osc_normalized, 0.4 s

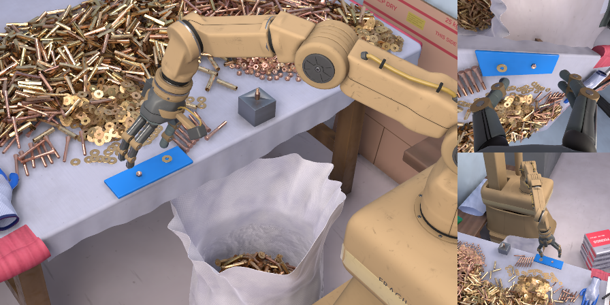R 328 -419 60, 31 -16 -94, 94 22 27, 75, tips 0 -45 123, 10 44 124, -10 44 124. Camera 783 389 905, -45 -58 -68, -80 60 1

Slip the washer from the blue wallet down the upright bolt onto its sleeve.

[0.002, -0.006, -0.107, -0.003, -0.006, 0.000, -0.41, 0.000, 0.000, 0.000, 0.000, 0.000, 0.000, 0.000, 0.000, 0.000]
